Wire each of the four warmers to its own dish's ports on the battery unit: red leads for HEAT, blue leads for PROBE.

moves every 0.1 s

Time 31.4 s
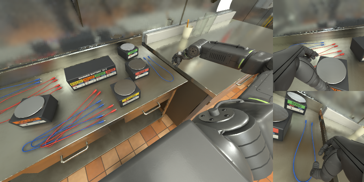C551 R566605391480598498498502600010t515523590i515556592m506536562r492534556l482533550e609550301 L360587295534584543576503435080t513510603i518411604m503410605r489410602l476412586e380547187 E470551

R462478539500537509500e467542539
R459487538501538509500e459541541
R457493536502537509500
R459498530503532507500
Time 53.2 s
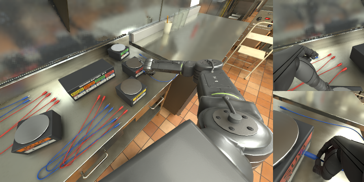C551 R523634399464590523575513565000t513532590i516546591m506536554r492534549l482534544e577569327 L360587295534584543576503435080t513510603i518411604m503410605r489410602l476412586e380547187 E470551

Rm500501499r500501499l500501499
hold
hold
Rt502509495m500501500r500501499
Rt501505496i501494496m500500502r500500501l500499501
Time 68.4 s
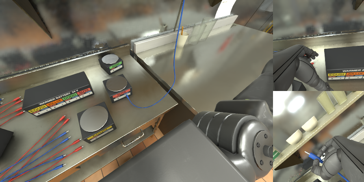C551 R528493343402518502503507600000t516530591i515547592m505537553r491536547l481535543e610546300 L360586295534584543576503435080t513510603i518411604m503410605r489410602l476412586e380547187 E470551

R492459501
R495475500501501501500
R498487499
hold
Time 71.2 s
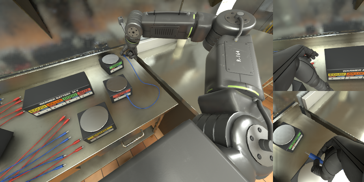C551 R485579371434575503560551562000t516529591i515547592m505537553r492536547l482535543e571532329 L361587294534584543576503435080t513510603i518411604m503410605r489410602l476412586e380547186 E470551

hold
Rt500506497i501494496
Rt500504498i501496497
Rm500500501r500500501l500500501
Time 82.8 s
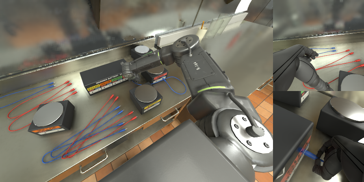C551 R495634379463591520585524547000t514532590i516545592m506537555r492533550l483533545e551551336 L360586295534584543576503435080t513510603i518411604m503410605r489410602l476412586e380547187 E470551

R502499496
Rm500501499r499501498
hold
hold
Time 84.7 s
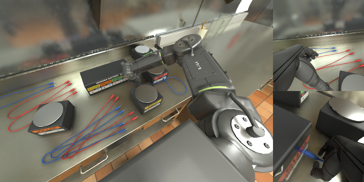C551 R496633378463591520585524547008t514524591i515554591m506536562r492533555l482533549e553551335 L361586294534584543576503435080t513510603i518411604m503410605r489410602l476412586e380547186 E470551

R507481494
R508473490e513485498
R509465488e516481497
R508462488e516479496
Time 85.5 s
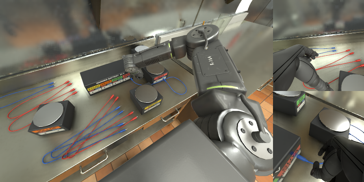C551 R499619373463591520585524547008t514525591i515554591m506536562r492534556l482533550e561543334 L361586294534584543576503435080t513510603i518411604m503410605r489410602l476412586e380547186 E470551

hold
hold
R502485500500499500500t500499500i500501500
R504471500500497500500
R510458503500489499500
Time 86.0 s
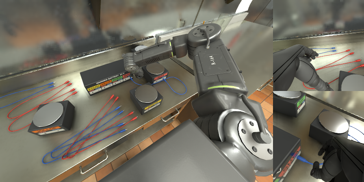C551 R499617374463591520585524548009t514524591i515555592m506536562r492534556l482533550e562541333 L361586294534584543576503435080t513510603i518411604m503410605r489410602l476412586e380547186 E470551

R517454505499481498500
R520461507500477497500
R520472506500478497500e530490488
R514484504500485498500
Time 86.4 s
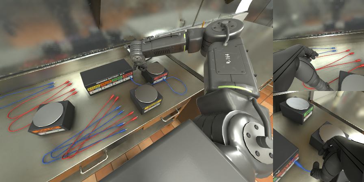C551 R504603375462592512573522565009t514524591i515555592m506536562r492534556l482533550e572537330 L361586294534584543576503435080t513510603i518411604m503410605r489410602l476412586e380547186 E470551

R508492502
hold
hold
hold
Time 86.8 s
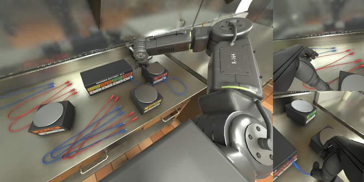C551 R506601376462592509568521570009t514524591i515555592m506536562r492534556l482533550e575536328 L361587294534584543576503435080t513510603i518411604m503410605r489410602l476412586e380547186 E470551

hold
B497498500
B487491500
B475482499
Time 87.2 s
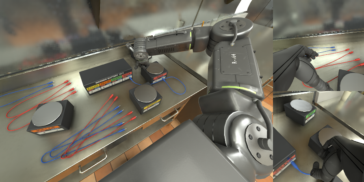C552 R507602375463592509569521570009t514524591i515555592m506536562r492534556l482533550e576536328 L361588294534584542576502435080t513510603i518411604m503410605r489410602l476412586e381547186 E470551

B464474499
B458469499
B456468499
B461471498
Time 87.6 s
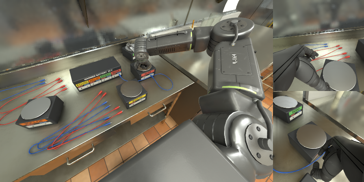C551 R506601376462592509568522570009t514524591i515555592m506536562r492534556l482533550e571536330 L360586294533584543576503435080t513510603i518411604m503410605r489410602l476412586e376547187 E470551

B470478499
B482487500
hold
hold
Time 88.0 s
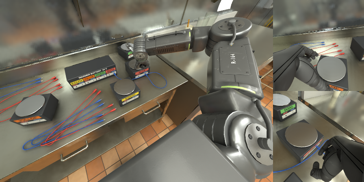C551 R505601376462592509568522570009t514524591i515555592m506536562r492534556l482533550e573536329 L360586295533584543576503435080t513510603i518411604m503410605r489410602l476412586e378547187 E470551

hold
R501500499
hold
hold
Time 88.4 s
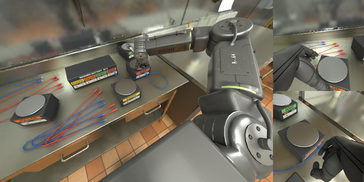C551 R506601376462592509569521570009t514524591i515555592m506536562r492534556l482533550e575536328 L361586294534584543576503435080t513510603i518411604m503410605r489410602l476412586e380547186 E470551

hold
hold
hold
hold
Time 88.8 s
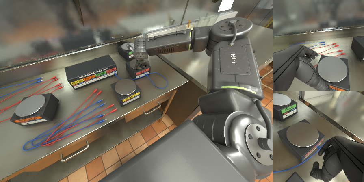C551 R506602376462592509569521570009t514524591i515555592m506536562r492534556l482533550e575536328 L361587294534584543576503435080t513510603i518411604m503410605r489410602l476412586e380547186 E470551

hold
hold
hold
R507496502500492499500
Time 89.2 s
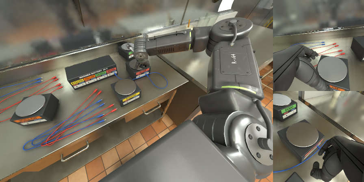C551 R506602376462592509568521570009t514524591i515555592m506536562r492534556l482533550e575536328 L361586294534584543576503435080t513510603i518411604m503410605r489410602l476412586e380547186 E470551

R515493504500483498500
R524492507501472497500
R531493508502464496500
R535496508502459496500
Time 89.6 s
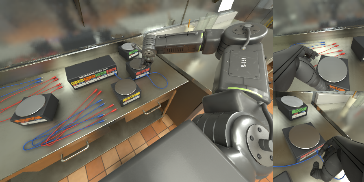C551 R513600378465594498545519587009t514524591i515555592m506536562r492534556l482533550e583538325 L361587294534584543576503435080t513510603i518411604m503410605r489410602l476412586e380547186 E470551

R537497508503457495500
R537498508504456496500
R536498507505456496500
R537499506505456496500
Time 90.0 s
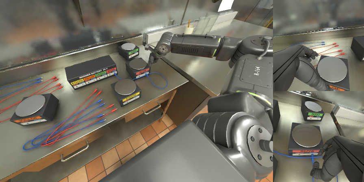C551 R525599380473595486501515599009t514524591i515555592m506536562r492534556l482533550e595544317 L361587295534584543576503435080t513510603i518411604m503410605r489410602l476412586e380547186 E470551

R537499505506456497500
R537499503506456497500
R537499502506456498500
R537498501506456499500
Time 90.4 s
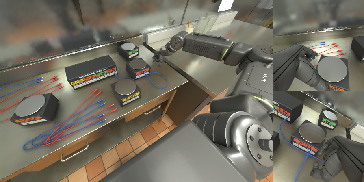C551 R536599381484597481455510589009t514524591i515555592m506536562r492534556l482533550e602548311 L360586295534584543576503435080t513510603i518411604m503410605r489410602l476412586e380547186 E470551

R536499500506455500500
R536500499506455500500
R536503499507455501500
R536512497506456502500
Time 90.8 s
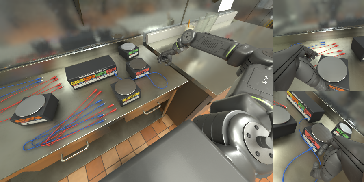C551 R548600381494598481419506558009t514524591i515555592m506536562r492534556l482533550e603550310 L360586295534584543576503435080t513510603i518411604m503410605r489410602l476412586e380547186 E470551

R535523496506457502500
R533540496505460503500
R529554496505464502500e480509520
R522561496504473502500e478512522
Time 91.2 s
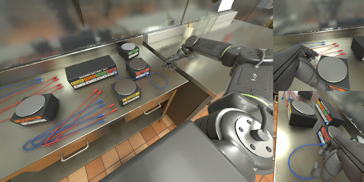C551 R558613380498599485402501519009t514524591i515555592m506536562r492534556l482533550e599551314 L360587295534584543576503435080t513510603i518411604m503410605r489410602l476412586e380547186 E470551

R515561497503482501500e478517519
R509553497502490500500
R505542498501495500500
R502527498
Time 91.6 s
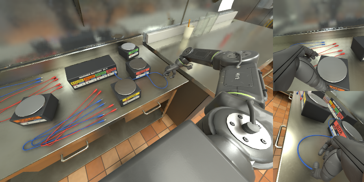C552 R561628379499599486400500508009t514524591i515555592m506536562r492534556l482533550e593556319 L361586294534584543576503435080t513510603i518411604m503410605r489410602l476412586e380547186 E470551

hold
hold
hold
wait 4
R500498499
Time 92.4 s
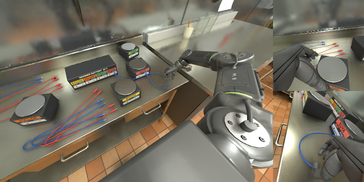C551 R561631379499599486400500507009t514524591i515555592m506536562r492534556l482533550e592558320 L361586295534584543576503435080t513510603i518411604m503410605r489410602l476412586e380547186 E470551

hold
hold
R500499499
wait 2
R501506499500503500500
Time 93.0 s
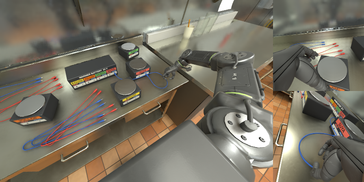C551 R561631379499599486400500507009t514524591i515555592m506536562r492534556l482533550e592558320 L361586295534584543576503435080t513510603i518411604m503410605r489410602l476412586e380547186 E470551

R502512499500506500500
R504517498500508500500
R504519498500509500500e503511495
R504518498501509500500e504511496
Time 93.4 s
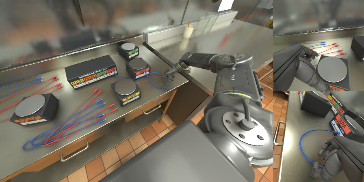C551 R562636379498599486401500514009t514524591i515555592m506536562r492534556l482533550e593560319 L361586295534584543576503435080t513510603i518411604m503410605r489410602l476412586e380547186 E470551

R504515498501507500500e503509496
R503509498501505500500e502506499
Re501503499
R501501499
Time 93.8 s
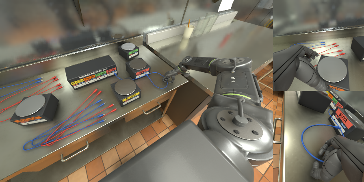C551 R563640379497599486402500520009t514524591i515555592m506536562r492534556l482533550e594562318 L360587295534584543576503435080t513510603i518411604m503410605r489410602l476412586e380547186 E470551

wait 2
R500500499
hold
Rt501499500
Rt500505500i500495500
hold
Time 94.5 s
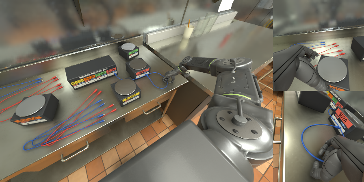C551 R563640379497599487402500521008t514524590i515554591m506536562r492534556l482533550e594562318 L360587295534584543576503435080t513510603i518411604m503410605r489410602l476412586e380547186 E470551

Rt500504500
Ri500495500
Rt500501500
Ri500495500
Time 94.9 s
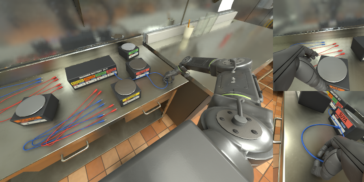C551 R563640379497599487402500521001t514529590i515548592m506536562r492534556l482533550e594562318 L361587295534584543576503435080t513510603i518411604m503410605r489410602l476412586e380547186 E470551

Rt500503500i500495500
Rt500503500
Rt500504500i501495499
Rt500504500i501496499
Rt500504500i501496499
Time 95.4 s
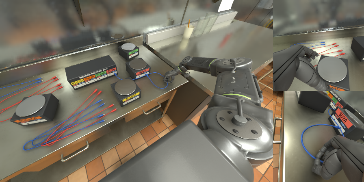C551 R563640379497599487402500521000t515532591i516544592m506536562r492534556l482533550e594562318 L360587295534584543576503435080t513510603i518411604m503410605r489410602l476412586e380547186 E470551

Rt500502500i500497499
Rt500503498i500496497r500500499
Rt501506497i501493496m500500498r500500498l500500498
Rt501508495i502491494m500500497r500500497
hold
R501497496m500500497r500500498l501500498
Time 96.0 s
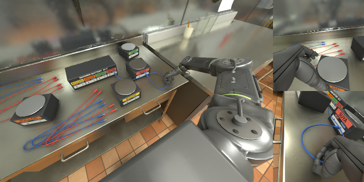C551 R563640379497599487402500521000t515532591i516543592m506536560r492533553l482533548e594562318 L360587295534584543576503435080t513510603i518411604m503410605r489410602l476412586e380547187 E470551

R501493491m500500497r500500498
R503489483r500500498l501500498
R504488473t501507496i502493495m500500497r500500498l500500498
R506490466t500505498i501495497r500500498
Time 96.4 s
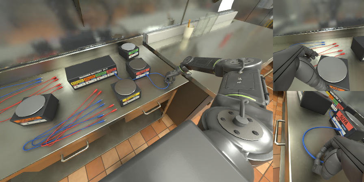C552 R563638375497599487402500521000t515532591i516543592m506536556r492533551l483533546e598560314 L361587294534584543576503435080t513510603i518411604m503410605r489410602l476412586e380547186 E470551

R506494462m500500498r500500498l500500498
R506499462t501507497i502494496m500501498r500501498l500501499
R506503465t501507496i502493495l500501499
R505506471t500508496i500492495
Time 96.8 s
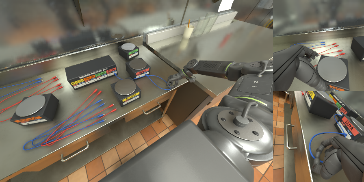C551 R565637364497599487402500521000t516532591i519543592m506537554r492534549l482534544e606557305 L360587295534584543576503435080t513510603i518411604m503410605r489410602l476412586e380547187 E470551

R504507478m500501499r500501499l500501499
R502507486
Rt500506497i500494496
Rt500504498i499496497r499501499
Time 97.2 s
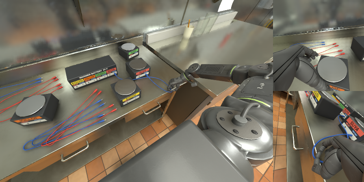C551 R566640358497599487402500521000t515532591i518543592m506538553r492535548l482535543e609556302 L360587295534584543576503435080t513510603i518411604m503410605r489410602l476412586e380547187 E470551

Rm500499501r499501500l500500501
Rt500504498m500499502r500500501
hold
Rr500500501
Rt501503498i501497497m500500502r500500501l500500501
R500499499t500498499i500503499m500499503r500499502l500500502
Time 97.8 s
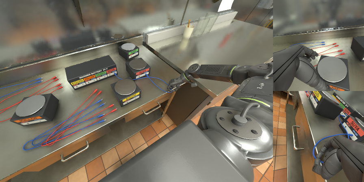C551 R566640358497599487402500521000t515532591i516543592m506537555r492535549l482535544e609556302 L360587295534584543576503435080t513510603i518411604m503410605r489410602l476412586e380547187 E470551

R500498499t500493500i499509500m499499506r500499506l501498504
R500496499t500492501i498511500m499500506r500499505l500499503
R500489499t500493500
R500478499m500500502r500500502l500500501
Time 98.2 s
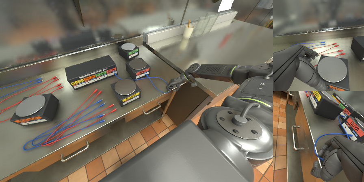C551 R566639358497599487402500521008t515525591i515554592m505537561r492534554l482533548e609556302 L360587295534584543576503435080t513510603i518411604m503410605r489410602l476412586e380547187 E470551

R500467499m500500501l500500501
R501459498l501499502
R501462498l500500501
R501475499l500500501
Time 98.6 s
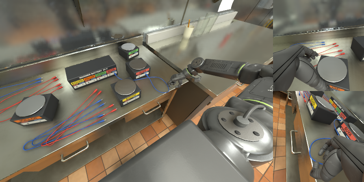C551 R566628358497599487402500521010t515523590i514555592m505536562r492534555l482533549e612554298 L360587295534584543576503435080t513510603i518411604m503410605r489410602l476412586e380547187 E470551

Rl500500501
hold
hold
R500499499
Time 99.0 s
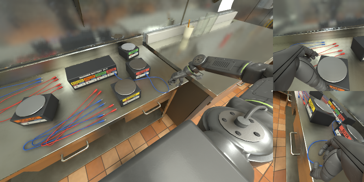C551 R566625358497599487402500521010t515523590i514555592m505536562r492534555l482533550e612553297 L360587295534584543576503435080t513510603i518411604m503410605r489410602l476412586e380547187 E470551

hold
Lm500501500
Li498500500m500513500r500507501l500501501
Li497500500m500540488r500532497l501517506
Li496500500m501547471r501553476l505544499
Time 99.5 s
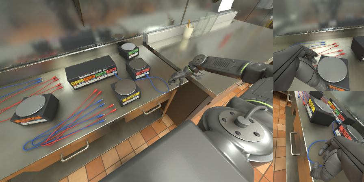C551 R566625358497599487402500521010t515523590i514555592m505536562r492534555l482533550e612553297 L360587295534584543576503435073t513510603i515411604m503438600r489431602l477422590e380547187 E470551

Li497500500m502536460r502547460l506553476
Lm502516469r501524458l504536460
Li499500500l501512466
Lm500501495l500499485
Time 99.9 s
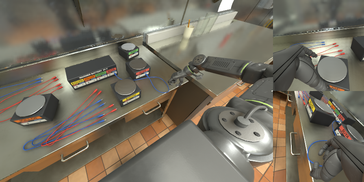C551 R566625358497599487402500521010t515523590i514555592m505536562r492534555l482533550e612553297 L360587295534584543576503435060t513511603i513411604m505464564r491467557l482468553e380547187 E470551

Ll501500497
R500491499 L507506500t500495501i500506501l501500498
R499475500499501500500 L518517503499501501500t500491500i500511498
R492459503498506501500 L533531507498503501500t500489495i500511495
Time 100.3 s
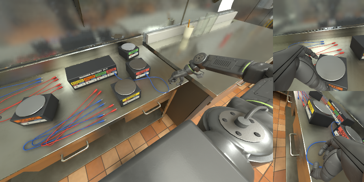C551 R566621358497599486402500521010t515523590i514555592m505536562r492534555l482533550e613553296 L363590295533584542576503435049t513504604i513421604m505463563r491467556l482467550e380548187 E470551

R482446509495513502500 L547543510498504502500t500487489i500511488
R470445516493521503500 L557551512497505502500t500488488i500510489
R459451521490528504500 L564553514497505502500t500488491i500510492
R453462525489532506500 L569551515497506502500t501489495i501510497
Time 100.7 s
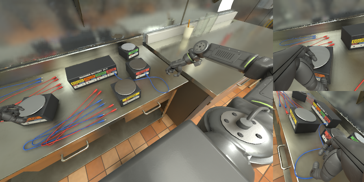C551 R558606363492598481408500539010t515523590i514555592m505536562r492534555l482533550e612552297 L378603299533586538573502431029t513490592i513432592m505463563r491467556l482467550e378549192 E470551

R449474526489535508500 L573547516497506502500t501491498i501510499
R447482527490537510500 L577538517497506503500t501490499i500505500e495511548
R447488527491538511500 L581527517497507503500i501505500e498510554
R447487526492538512500 L584516518497507503500t500498500i500502499r500499499e502508562
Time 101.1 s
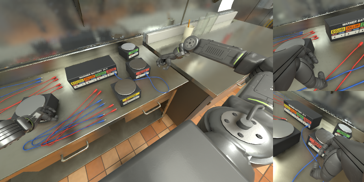C551 R539599372473593476434500575010t515523590i514555592m505536562r492534555l482533550e609553303 L405617304533589532567502426012t514478590i514442592m505463563r491467556l482467550e377553206 E470551

R448482526493537513500 L586508519497507503500t500496498i502511496m500500498r500500498l500500498e506507567
R450477523495535513500e484498520 L586503519496507503500t500502500i500502500m500500499r501500500l500500499e511507574
R454475521497532512500 L587501519496507503500t500499500l500500501e519506577
R461475517498527510500 L586502518496507503500t501491497i501507498m500500499r500499499l500500499e527507579
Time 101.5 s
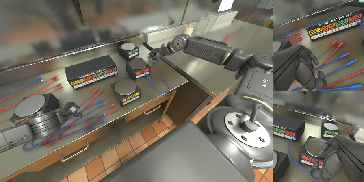C552 R523592380454587485466499594010t515523590i514555592m505536562r492534555l482533550e604553309 L432619310531592525562501421010t514477590i515445591m505463561r492467556l482467550e380555228 E470551

R469478513499522508500 L586506518497507504500t501500501i500499501m500500501r500499500l500500501e535512579
R479483508500515506500 L581513517497507504500t500501501e541515574
R488490504500509504500 L572520515497506503500r500500501e544521564
R494495501 L555526511498504502500e537521547
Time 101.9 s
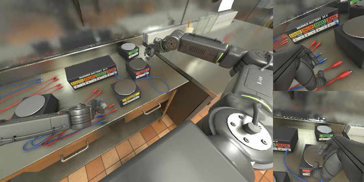C552 R517587384446584492482498598010t515523590i514555592m505536562r492534555l482533550e600552312 L457624316529594519556500417009t514476591i515445592m505464562r492466555l482467550e392559251 E470551

L534530505499503501500
L516526501
L506517499
hold
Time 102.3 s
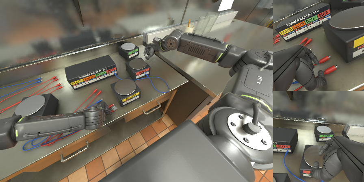C552 R516587384446584492483498598010t515523590i514555592m505536562r492534555l482533550e600552312 L463631317529594518554500416009t514476591i515445592m505464562r492466556l482467550e398565258 E470551

hold
hold
hold
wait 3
R499499497 L498499498
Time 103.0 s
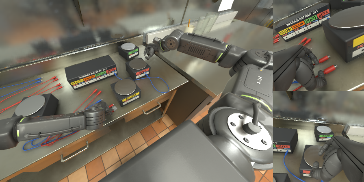C552 R516587384446584492483498598010t515523590i514555592m505536562r492534555l482533550e600552312 L463632317529594518554500416009t514476591i515445592m505464562r492466556l482467550e398566258 E470551

hold
hold
hold
hold
L504505500
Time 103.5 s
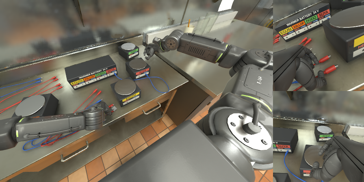C552 R516587383446584492483498598010t515523590i514555592m505536562r492534555l482533550e600552312 L463632317529594518554500416009t514476591i515445592m505464562r492466556l482467550e398566258 E470551

L508511502
L509517503
L508520502
L505519501e508510505
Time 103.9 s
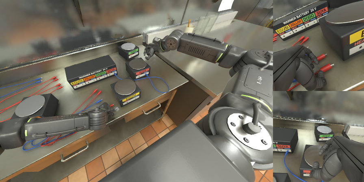C552 R516587383446584492483498598010t515523590i514555592m505536562r492534555l482533550e600552312 L465636318529594518554500416009t514476591i515445592m505464562r492466556l482467550e401569260 E470551

L502516499e506508503
L500510499
hold
hold
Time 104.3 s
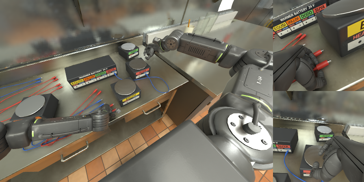C552 R516587383446584492483498598010t515523590i514555592m505536562r492534555l482533550e600552312 L466640318529594519554500416009t514476590i515445592m505464562r492466556l482467550e402571260 E470551

hold
hold
Lt500495500i500505500
L500500499
hold
